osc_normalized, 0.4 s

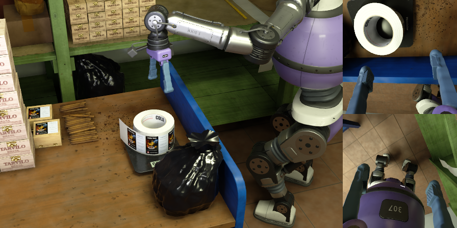R 375 35 298, 0 0 -100, 0 -100 0, 100. L 333 727 205, -9 7 -99, 82 -57 -12, 100. Camera -321 1921 1044, 37 -73 -58, -89 -46 1

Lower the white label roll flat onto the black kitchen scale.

[0.000, 0.000, 0.000, 0.000, 0.000, 0.000, -1.00, -0.050, -0.071, 0.065, 0.000, 0.000, 0.000, -1.00]
